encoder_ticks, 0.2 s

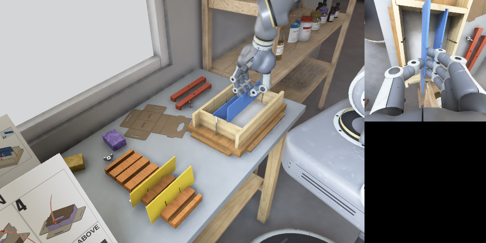R joints -16 14 -25 138 19 25 -53, 461 -39 147, 19 3 -98, 94 27 19, 0, tips 0 -13 175, 30 9 178, 0 9 177, -30 8 178. Torso joints 805. Camera -114 569 675, 67 -39 -62, -55 -84 -6
1870,2204,1768,3613,2260,2328,1451,0,0,-13,175,30,9,178,0,9,177,-30,8,178,805

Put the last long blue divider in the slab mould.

1889,2211,1781,3611,2280,2328,1428,0,0,5,167,30,0,174,0,2,175,-30,-2,174,805
